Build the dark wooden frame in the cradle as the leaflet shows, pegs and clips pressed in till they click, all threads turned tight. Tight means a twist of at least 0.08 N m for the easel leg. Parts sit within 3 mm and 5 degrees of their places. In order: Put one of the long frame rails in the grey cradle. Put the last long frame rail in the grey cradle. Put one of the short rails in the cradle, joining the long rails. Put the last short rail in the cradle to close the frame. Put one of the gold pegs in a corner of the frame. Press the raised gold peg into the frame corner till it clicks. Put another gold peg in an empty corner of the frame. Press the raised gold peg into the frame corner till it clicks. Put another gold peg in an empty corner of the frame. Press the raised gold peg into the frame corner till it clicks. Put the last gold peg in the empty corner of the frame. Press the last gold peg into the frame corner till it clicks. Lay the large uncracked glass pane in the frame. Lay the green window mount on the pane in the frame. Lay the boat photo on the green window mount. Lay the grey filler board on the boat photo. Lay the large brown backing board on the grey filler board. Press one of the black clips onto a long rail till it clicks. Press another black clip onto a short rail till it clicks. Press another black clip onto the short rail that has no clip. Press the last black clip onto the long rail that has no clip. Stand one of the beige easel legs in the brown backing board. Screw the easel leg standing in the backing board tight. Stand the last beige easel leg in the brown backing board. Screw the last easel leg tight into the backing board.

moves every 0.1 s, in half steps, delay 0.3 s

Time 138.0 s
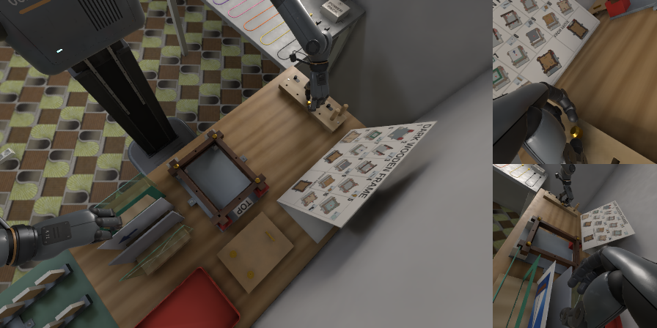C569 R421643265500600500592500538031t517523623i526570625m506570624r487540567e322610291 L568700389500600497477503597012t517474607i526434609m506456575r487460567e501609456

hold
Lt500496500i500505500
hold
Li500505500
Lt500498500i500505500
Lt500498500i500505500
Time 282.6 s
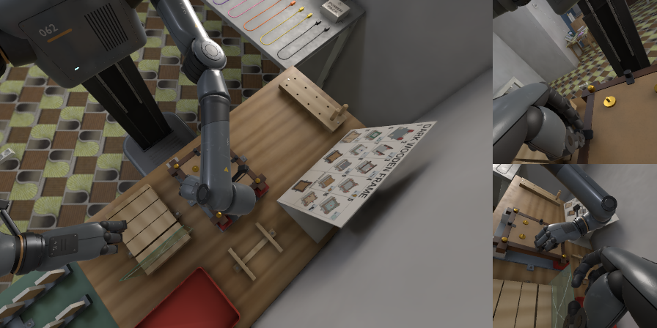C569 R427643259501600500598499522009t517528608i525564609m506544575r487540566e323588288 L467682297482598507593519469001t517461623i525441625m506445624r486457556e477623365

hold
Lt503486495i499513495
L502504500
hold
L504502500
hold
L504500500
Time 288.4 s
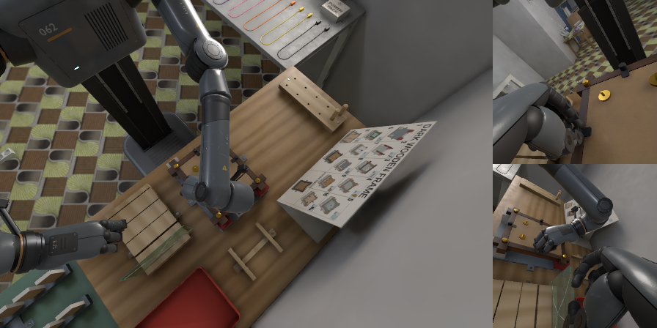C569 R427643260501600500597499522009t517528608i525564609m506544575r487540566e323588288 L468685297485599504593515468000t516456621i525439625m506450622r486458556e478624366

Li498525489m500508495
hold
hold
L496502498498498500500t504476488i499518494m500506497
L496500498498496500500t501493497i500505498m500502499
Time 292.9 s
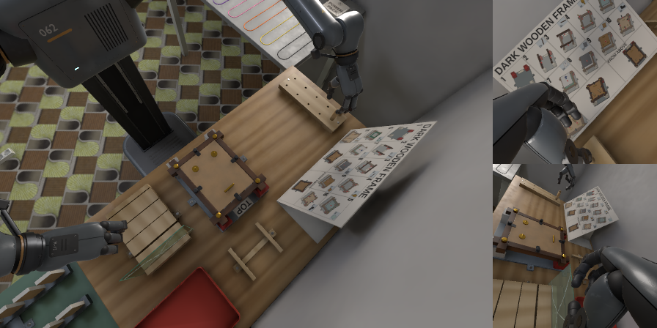C569 R427643259501600500598499522009t517528608i525564609m506544575r487540566e323588288 L581667369498600500446499584044t517483624i526423625m506423625r487460567e506608452

L504540502
L498522500e502502496
hold
hold
hold
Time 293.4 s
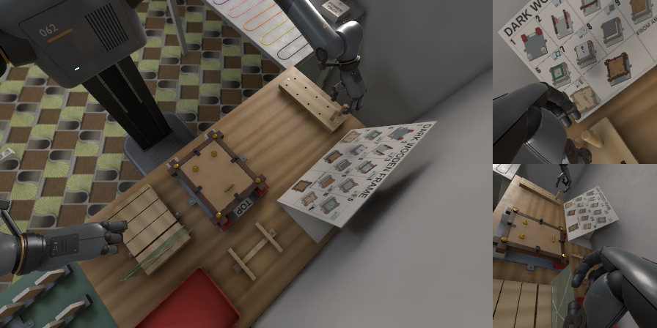C569 R427643259501600500598499522009t517528608i525564609m506544575r487540566e323588288 L589679374497600501433498575044t517483624i526423625m506423625r487460567e507614449

L500518496t500496500i500503500m500503500
L500534492500500498500t500494500i500505500m500505500
L500538490m500505500
L500532492t500495500i500505500m500505500
L500524496t500496500i500505500m500505500
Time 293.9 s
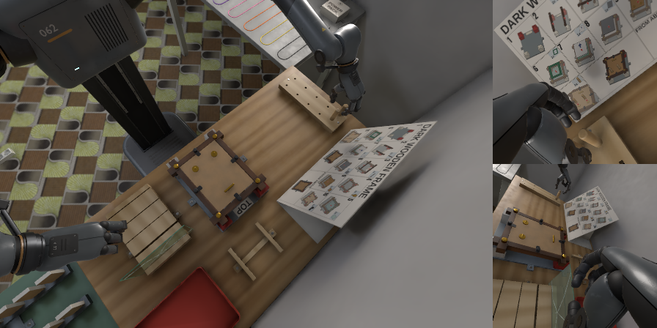C569 R427643259501600500598499522009t517528608i525564609m506544575r487540566e323588288 L588681374498600501433498575041t517481624i526424625m506425625r487460567e507614448

L500518498t500496500m500505500
L500510500t500496500i500505500m500505500
L500506500t500496500i500505500m500505500
Lt500496500i500505500m500505500
Lt500495500i500505500m500505500
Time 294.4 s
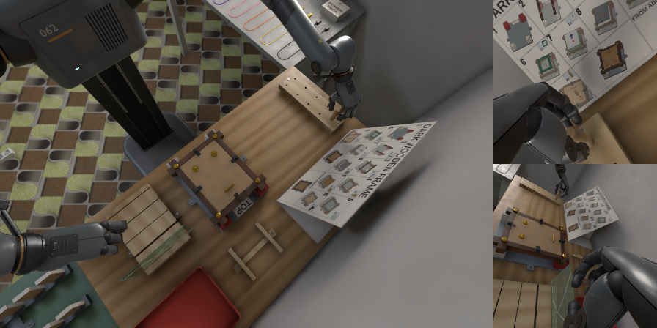C569 R427643259501600500598499522009t517528608i525564609m506544575r487540566e323588288 L589689372498600501433499575026t517474624i525431625m506433625r487460567e507618445

Lt500495500i500505500m500505500
Lt500495500i500505500m500505500
Lt500500499i500505500m500501500
Li500505500
Lt500495499i500501500m500503499
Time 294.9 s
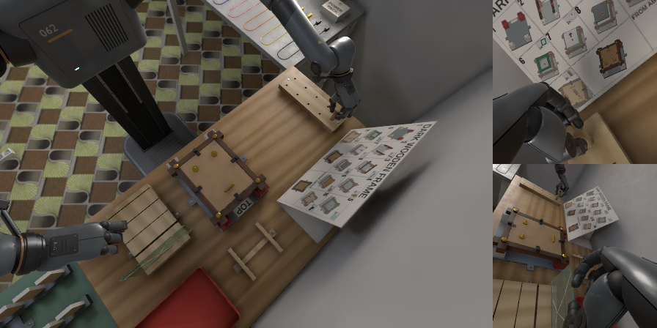C569 R427643259501600500598499522009t517528608i525564609m506544575r487540566e323588288 L589689372498600501433499575013t517469624i525439625m506439625r487460567e507618445

Lt501487497i500503498m500506497r500500498
L500496502t502483496i500504498m500507497r500500497
L500476502t502485496i500505498m500507497
L498452500498498500500t501487496i500506498r500500497
L486428494m500508497r500500497
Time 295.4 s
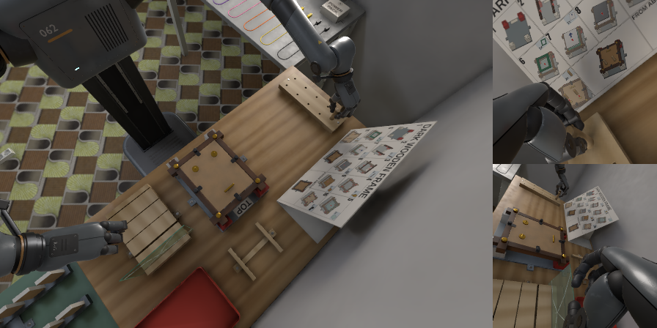C569 R427643259501600500598499522009t517528608i525564609m506544575r487540566e323588288 L589689372498600501433499575010t517467623i525441625m506440625r487460566e507618445

L466418488
L438436474500498500500t501486496r500500497
L416466462500496500500t502485495i499507497m500509496
L406484456500496500500t502483494i499508497m500510495r500500497
L404488456498496502500t502482494m500511495
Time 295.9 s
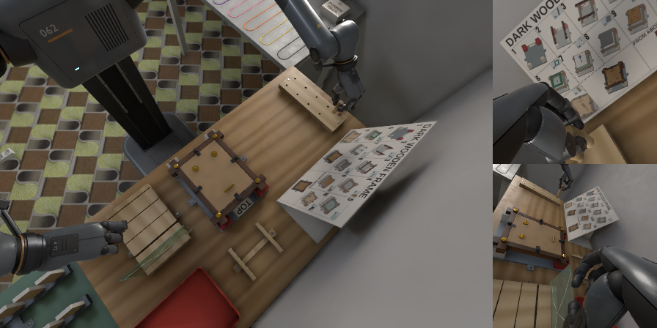C569 R427643259501600500597499522009t517528608i525564609m506544575r487540566e323588288 L584673370499600500432500574009t517466623i525441624m506440625r487460561e507611450

L400492456498496502500r500499498e496488512
L400490454500496502500e500492502
L402490454500496502500
L402490454500496500500r500499499
L402490454500496500500
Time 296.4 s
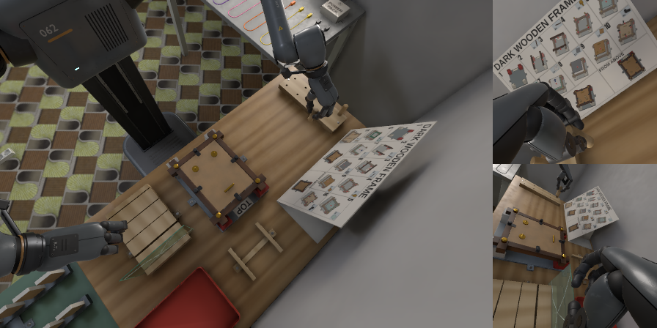C569 R427643259501600500598499522009t517528608i525564609m506544575r487540566e323588288 L557669358499600499430500571009t517466623i525442624m506441625r487459558e504606457

L402490456500496502500
L402490456500496502500
L402490454500496500500
L402490454500496500500e514530448
L400490454500496502500
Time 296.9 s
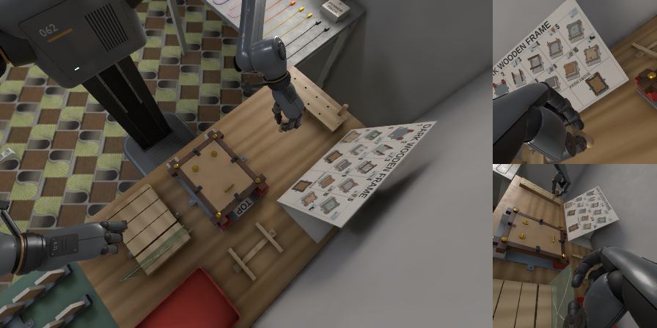C569 R427643259501600500598499522009t517528608i525564609m506544575r487540566e323588288 L530666346499600500427500568009t517466623i525442624m506441625r487458557e505609454

L400490454500496502500
L400490456500496500500
L400490456500496500500
L400490454502496500500e498530406
L402490454502496500500e494522404
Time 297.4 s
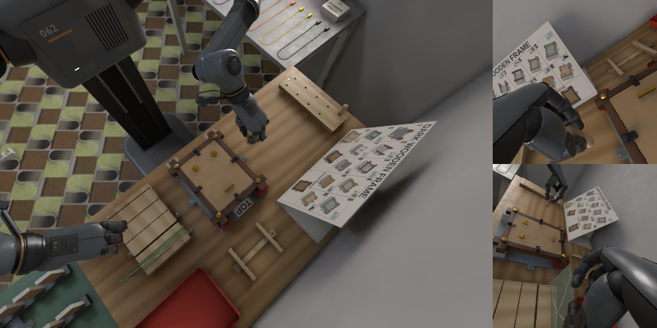C569 R427643259501600500598499522009t517528608i525564609m506544575r487540566e323588288 L504663333499600499424500564009t517466623i525442624m506441625r487458557e509619440

L402490456500496500500
L402494458500496500500
L404502458500496500500
L428528468
L454550480e478520466
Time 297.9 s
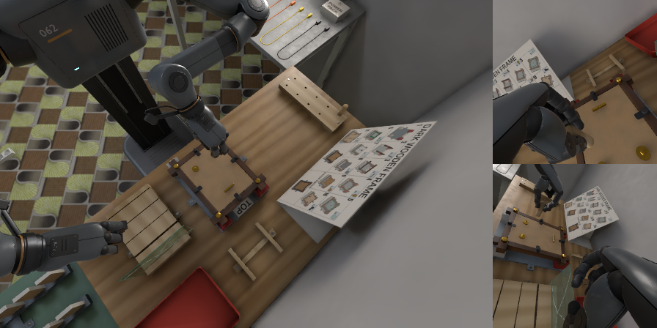C569 R427643259501600500598500522009t517528608i525564609m506544575r487540566e323588288 L477660321499600500421499561009t517466623i525442624m506441625r487458557e507628414

L480552492e490514490
L496540498
L502522502
hold
hold
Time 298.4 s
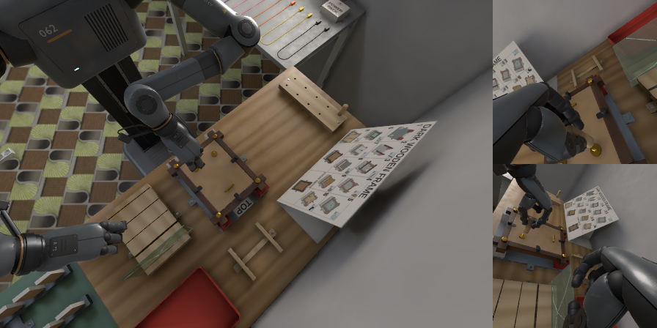C569 R427643259501600500598499522009t517528608i525564609m506544575r487540566e323588288 L463669314499600500420499560009t517466623i525442624m506441625r487458557e501633399

hold
L500500500
Le488524504
Le474550506
L498500500e466558508
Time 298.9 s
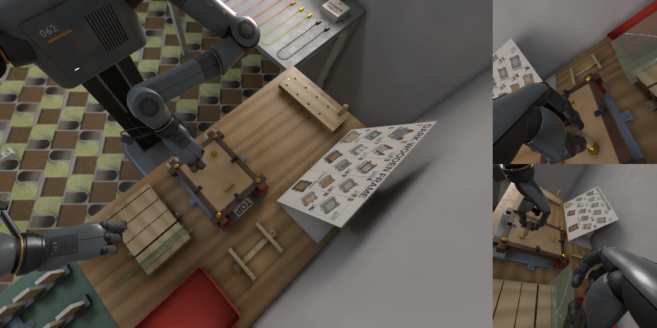C569 R427643259501600500598499522009t517528608i525564609m506544575r487540566e323588288 L463671314499600500420499560009t517466623i525442624m506441625r487458557e501634399

Le466554508
Le476536504
hold
hold
hold
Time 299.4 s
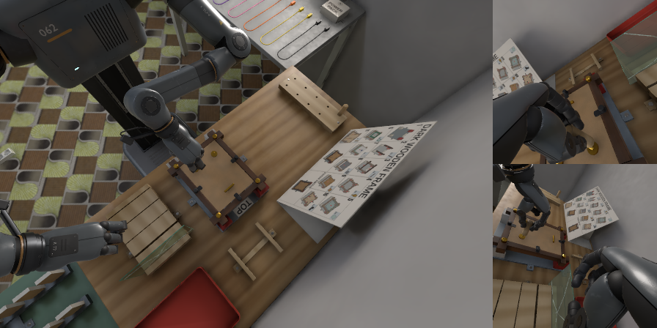C569 R427643259501600500598499522009t517528608i525564609m506544575r487540566e323588288 L463671314499600500420499560009t517466623i525442624m506441625r487458557e494645401

hold
L500502504500500498500
L500506506
L500508506502500496500
L500510506
L500510504500500498500
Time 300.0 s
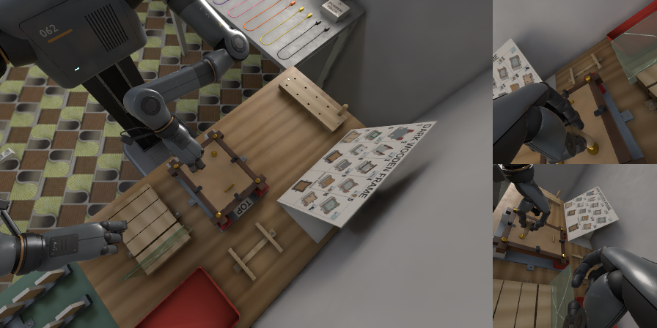C569 R427643259501600500598499522009t517528608i525564609m506544575r487540566e323588288 L463671315499600500420500560009t517466623i525442624m506441625r487458557e493647401

L500512502
L500512502
L500508502
hold
L500500500
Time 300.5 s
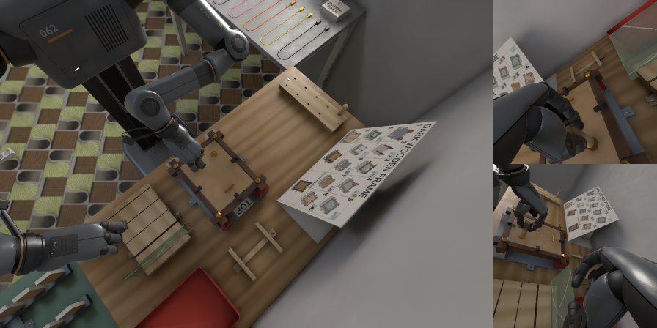C569 R427643259501600500598499522009t517528608i525564609m506544575r487540566e323588288 L463674316501600500420501560009t517466623i525442624m506441625r487458557e493648402

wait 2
L500500500500508500500
L500500500500524500500
L502502502500552500500t501483494r500499500
L502502502500580500500
L504502504500596500500
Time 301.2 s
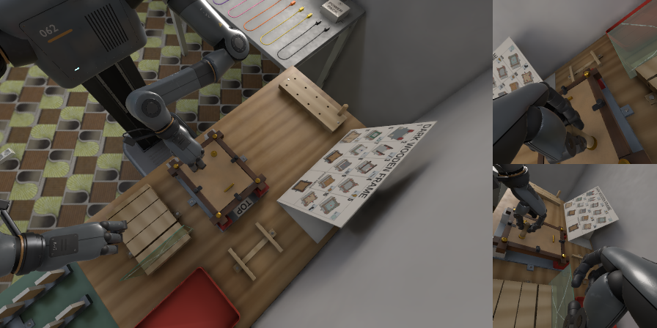C569 R427643259501600500598499522009t517528608i525564609m506544575r487540566e323588288 L463675316501600500421501562009t517466623i525442624m506441625r487458557e493648403

L504502504500600500500
L504502504500602500500
L504502502500602500500
L506502502500602500500
L508502500500600500500
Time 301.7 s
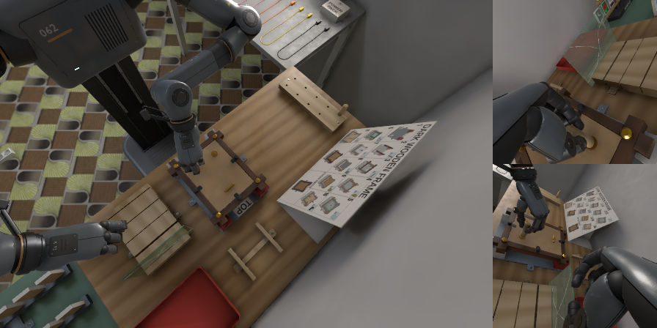C569 R427643259501600500598499522009t517528608i525564609m506544575r487540566e323588288 L463675316502600499483501598008t517466623i525442624m506441625r486457557e503638419

L508502500500600500500
L508502500500600500500
L506502498500602500500
L504502498502604500500m500512494
L504502498502604500500
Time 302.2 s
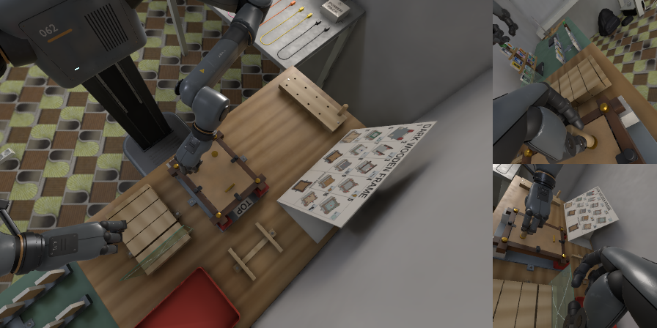C569 R426643259501600500598499522009t517528608i525564609m506544575r487540566e323588288 L464675317501600497571502571008t517466623i525442624m506441625r486457557e510622418

L502502496502604500500
L502500496500602500500
L502500498500602500500
L500500498500602498500
L500500496500604496500
